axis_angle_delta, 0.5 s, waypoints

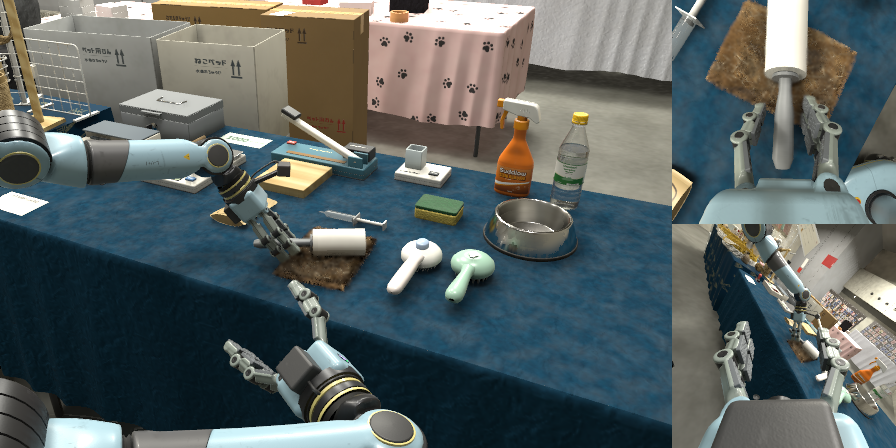R 505 -34 205, -22 98 1, 76 16 63, 80. L 638 405 32, 56 -19 -81, -30 -96 1, 48. Camera 398 -602 646, 28 83 -48, 95 -32 0

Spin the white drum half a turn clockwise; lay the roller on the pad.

right position: 0.0 0.0 0.0
left position: -2.5 1.0 5.8
